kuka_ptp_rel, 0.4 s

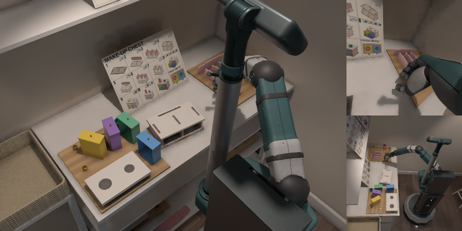R joints -60 52 80 6 26, 396 627 906, -17 23 -96, 78 63 1, 22, tips 15 28 124, 21 65 125, 4 65 125. Torso joints 653. Base. Camera -516 -194 1980, 43 54 -73, 78 -62 0

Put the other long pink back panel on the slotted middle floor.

PTP_REL {A1 -0.04, A2 -0.08, A3 0.12, A4 -0.06, A5 0.01}
GRIP(21.8)
SET_base({forward 126.1, left 6.8, turn_left 6.59})
